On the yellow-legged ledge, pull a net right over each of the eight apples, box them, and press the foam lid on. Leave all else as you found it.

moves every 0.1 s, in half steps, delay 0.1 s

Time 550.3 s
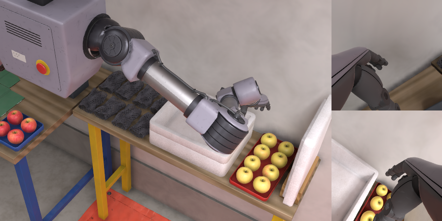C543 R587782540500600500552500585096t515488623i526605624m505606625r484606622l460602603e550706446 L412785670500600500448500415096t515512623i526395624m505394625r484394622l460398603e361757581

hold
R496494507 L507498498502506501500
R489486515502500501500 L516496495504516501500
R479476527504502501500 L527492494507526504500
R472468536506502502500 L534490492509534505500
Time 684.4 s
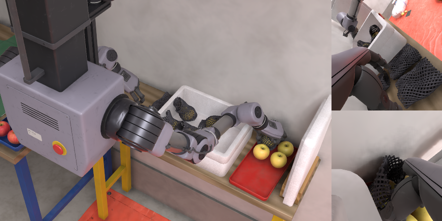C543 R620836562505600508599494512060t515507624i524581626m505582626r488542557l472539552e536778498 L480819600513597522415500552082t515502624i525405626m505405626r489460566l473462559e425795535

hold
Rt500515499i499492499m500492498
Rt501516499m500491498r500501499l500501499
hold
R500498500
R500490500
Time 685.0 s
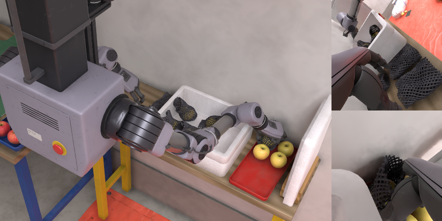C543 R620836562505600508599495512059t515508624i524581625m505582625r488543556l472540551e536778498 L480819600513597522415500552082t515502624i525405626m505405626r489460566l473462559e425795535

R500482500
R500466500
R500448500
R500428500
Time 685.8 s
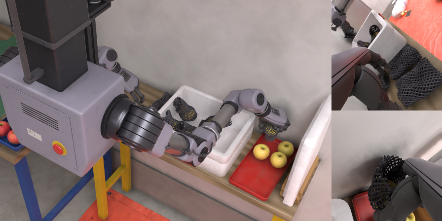C543 R618814561505600507598494517059t515507624i524581625m505582625r488543556l472540551e535781495 L480819600513597522415500552082t515502624i525405626m505405626r489460566l473462559e425795535

R446416498494462498500 L501530498
R438426506494460500500 L501544498
R432442511494460500500 L499550498
R419458517496458501500 L499548498
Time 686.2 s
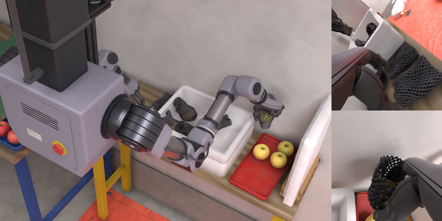C543 R607798561505600504590494542059t515507624i524581625m505582625r488543556l472540551e531783494 L480826600513597522415500552082t515502624i525405626m505405626r489460566l473462559e423796533

R413478519495458503500 L500540500
R406494521494458505500 L500536500
R405500523496460505500 L500534500
R403502523496460505500 L500528500
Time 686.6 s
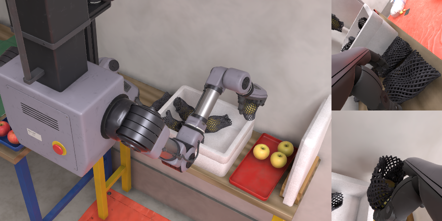C543 R589793565503600502574497567059t515508624i524581625m505582625r488543556l472540551e521786496 L480834599513597522415500552082t515502624i525405626m505405626r489460566l473462559e422796532

R404502521497460503500 L500522500
R417500519497466503500 L500512500
R440502513499476504500
R469502507499486502500
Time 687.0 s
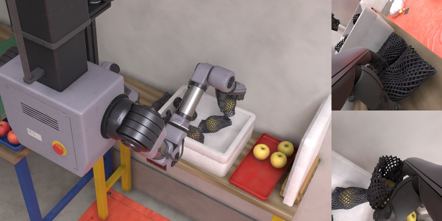C543 R571794569501600500555500584059t515508624i524581625m505582625r488543556l472540551e510787499 L479838599513597522415500552082t515502624i525405626m505405626r489460566l473462559e422796532

hold
hold
R500498500
R499500498 Lt500497500i500501500m500501500
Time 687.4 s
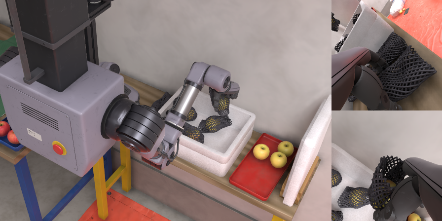C543 R568794570500600500551500586059t515508624i524581625m505582625r488543556l472540551e509787499 L480838599513597522415500552082t515502624i525405626m505405626r489460566l473462559e422796532

R494504479 Lt500494500i500504500m500505500
R488510459 Lt500491500i499507500m500508500
R479518437 Lt500490500i499510500m500510500
R475530430 Lt500489500i499510500m500511500
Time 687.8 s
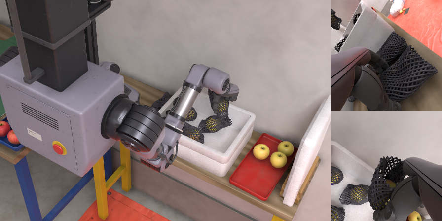C543 R566795564500600500552500586059t515508624i524581625m505582625r488543556l472540551e506791494 L480838599513597522415500552069t515494624i524410626m505411626r489460566l473462559e422796532

R484560449 Lt500489500i499510500m500511500
R494592479 Lt500489500i499510500m500511500
R501608498 Lt500490500i499511500m500511500
R499606502 Lt500491500i499511500m500511500
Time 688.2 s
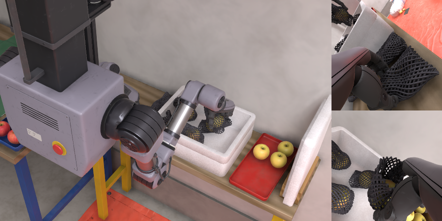C543 R563806556500600500552500586059t515508624i524581625m505582625r488543556l472540551e502795484 L480838599513597522415500552046t515483624i523422626m505423626r489460566l473462559e422796532

R500584500 Lt500491500i499511500m500511500
R500556500 Lt500490500i499511500
R502538501 Lt500491500i499507499m500506499
R500532500 Lt500496500i500505499m500504499
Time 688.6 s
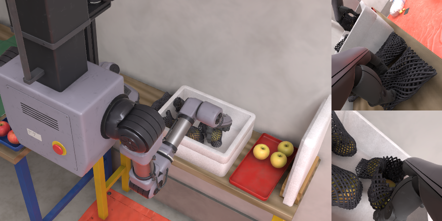C543 R563824556500600500551500586059t515508624i524581625m505582625r488543556l472540551e500798478 L480838599513597522415500552021t515472624i522436626m505436626r489460566l473462559e422796532

R500528500 Lt501500500m500501500
R500522500 Lt501497498i500504499m500502499l500500499
Lt501492498i500506499m500504499r500500497l500500497
R500504500 Lt501490497i500506499m500505498
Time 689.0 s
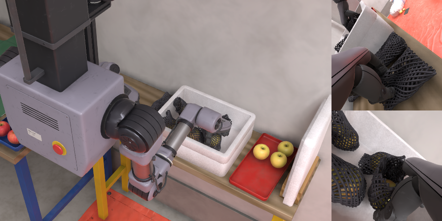C543 R563830556500600500552500586059t515508624i524581625m505582625r488543556l472540551e500798476 L480838599513597522415500552011t515466624i521442625m505440625r489460566l473462559e422796532

Lr500500497l500500498
Lt500494498i500504499m500503499r500500497l500500498
Lt500495499i500504499l500500498
Lt500497499i500503499m500501500r500500497l500500498
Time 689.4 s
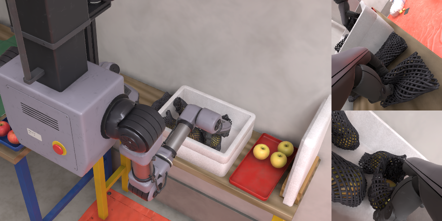C543 R563830556500600500552500586059t515508624i524581625m505582625r488543556l472540551e500798476 L480838599513597522415500552003t515462623i521444625m505444623r489460561l473462556e422796532

R500498500t500510500i500497500m500497499r500499502l500499501 Lt500498499r500499497l500499498
R500496500t500500501i501506500m500506500r500499505l500499504 L500498500t500499500i500502499l500499498
R500494500t500493501i501512500m500512500r500497507l501498507 L500488500t500500501i500501500m500499501r500498499l500499499
R500492500t500491500i501512500m500511500r500498507l500498507 L500476500t500501501r500499501l500500501
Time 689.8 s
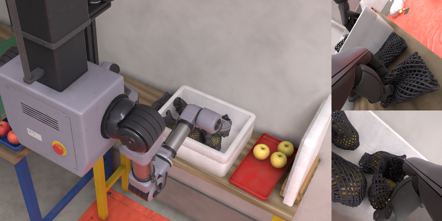C543 R563830556500600500552500586064t515507624i524585625m505585625r488542560l473539554e500798476 L480838599513597522415500552004t515462623i521444625m505444624r488459558l473461553e422796532

R500486500i501508500r500499505 L502458501496498499500r500500502l500500502
R500476500i500502500 L506446500492494500500r500501503l500500502
R501454502t500499500 L519442500480490502500r500501503l500500502
R501430502 L532444497472484504500l500501502
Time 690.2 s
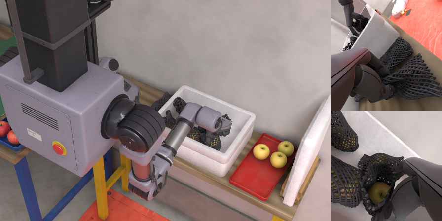C543 R563827556500600500552500586081t515499624i525595626m505594625r489540566l473538560e500798476 L480830599513597520414502551005t515464624i521444625m505443625r488459560l473461555e423796533

R501408502 L543450496466482502500t500501500r500500502
R501400502499500502500 L549458492464480502500r500500502l500500501
R503396509498502506500 L549464490464480502500l500500501
R508394521499504510500 L553468489466480502500
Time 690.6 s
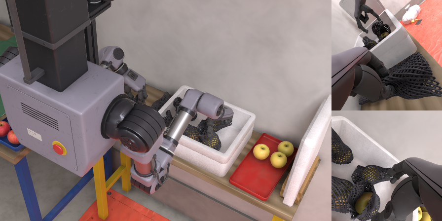C543 R563808556500600500552500586081t514499624i525594626m505595625r489540566l473538560e503795485 L489819597510599497408510537006t515465624i521444625m505443625r489459563l473462557e431791541

R511396539498508512500 L555468490466480502500r500500501l500500501
R513404552498508512500 L555468490466482502500
R510404562500508513500 L553468489465480504500
R510406564500508513500 L553470489466480502500
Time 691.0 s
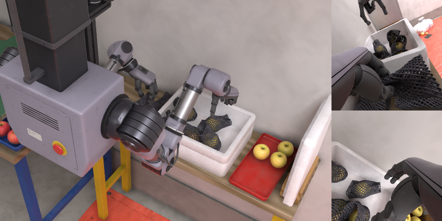C543 R565790563493600500555504583081t515499624i525594626m505595625r489540566l473538560e510788498 L499813594510597477404515522006t515465624i521444625m505443625r489459564l473462558e437787544

R508408563498510512500 L552470489466480502500
R507414561498508512500 L550472488466482502500
R506428550499506510500 L549472490466482502500
R504448535500506506500 L548474487466480502500
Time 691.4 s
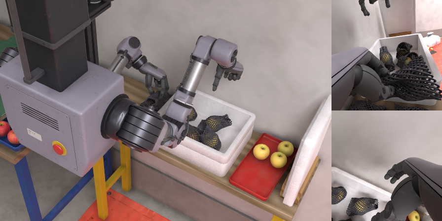C543 R567771576484599500560510580081t515499624i525594626m505595625r489540566l473538560e519774514 L509807591512589455401516505006t515465624i521444625m505443625r489459564l473462558e442783547

R500472519501504504500 L545482489465480504500
L545490489465480504500
L545496491465482504500
L545498489465482504500
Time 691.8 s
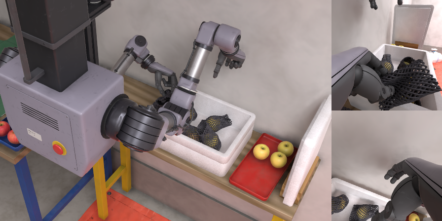C543 R567764581480598500561512578081t514499624i525594626m505595625r489540566l473538560e521767519 L519802588517575437401512488006t515465624i521444625m505443625r489459564l473462558e446780549

L545498491465482504500
L547496491465480504500
L546494493468480503500
L546492493465480504500
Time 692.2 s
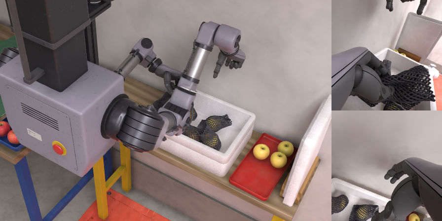C543 R567764581480598500561512578081t515499624i525594626m505595625r489540566l473538560e521767519 L530801585525556421404503472006t515465624i521444625m505443625r489459564l473462558e449776551

L547490496465482504500
L546488499466482502500
L546488501465482504500
L544490505465480504500
